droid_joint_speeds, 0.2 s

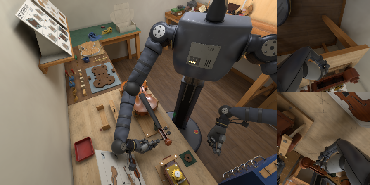R joints 43 17 -44 47 80 -104 58, 455 -96 877, -77 64 -9, 7 -6 -100, 0, tips 15 39 124, 24 53 126, 6 54 125, -10 40 66, -22 39 59. L joints 39 54 -116 124 -36 -78 -65, 360 220 877, 100 -4 0, 0 0 100, 0, tips 15 -42 124, 23 -50 126, 6 -50 125, -10 -42 60, -22 -40 55. Torso joints 807. Base. Camera 735 -12 1610, -59 -34 -73, -44 90 -6

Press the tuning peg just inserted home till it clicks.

[-0.02, 0.00, 0.00, 0.05, 0.00, 0.01, 0.03, 1.00, 0.000, 0.005, -0.001, 0.000, 0.000, 0.000, -0.001, -0.009, 0.000, 0.000, 0.000, 0.000, 0.000, 0.000, 0.000, 0.00, 0.00, 0.00, 0.00, 0.00, 0.00, 0.00, 1.00, 0.000, 0.000, 0.000, 0.000, 0.000, 0.000, 0.000, 0.000, 0.000, 0.000, 0.000, 0.000, 0.000, 0.000, 0.000, 0.000, 0.000, 0.000, 0.00]
